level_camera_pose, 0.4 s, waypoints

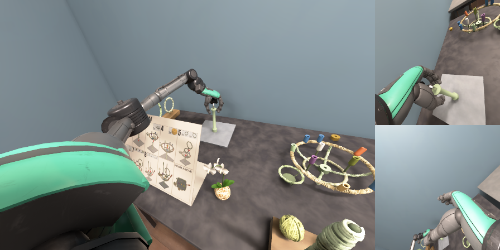R 432 -13 0, -58 -4 81, 81 5 58, 96, tips 15 -12 123, 21 106 124, 4 106 125, -13 107 122, -28 104 102. L 85 367 621, 0 100 -1, -98 0 -19, 29, tips 15 -25 124, 24 -69 125, 6 -69 125, -10 -40 64, -21 -39 59. Base. Head 48 28. Camera 521, -9 57 81, 99 15 0
R608497250442496581581505558096t500500500i500500500m500500500r500500500l500500500 L521592405500600499402500481029t500500500i500500500m500500500r500500500l500500500 B500500500 E500500

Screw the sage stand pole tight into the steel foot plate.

L521592406500600499402500481020t500492500i500506500m501507500r500500502
